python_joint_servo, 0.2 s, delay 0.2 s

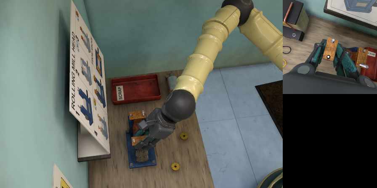R joints 146 67 46 113 -94 -76 -119, 727 -460 183, 47 -16 -87, -34 -94 -1, 30. Torso joints 415. Camera 898 -49 1143, -22 -51 -84, -89 45 -4
arm.servo_j([2.549, 1.168, 0.807, 1.965, -1.648, -1.318, -2.076])
arm.gripper.move(0.030)
torso.move(0.415)

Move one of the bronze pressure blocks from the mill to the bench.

arm.servo_j([2.602, 1.147, 0.820, 1.938, -1.596, -1.363, -2.105])
arm.gripper.move(0.021)
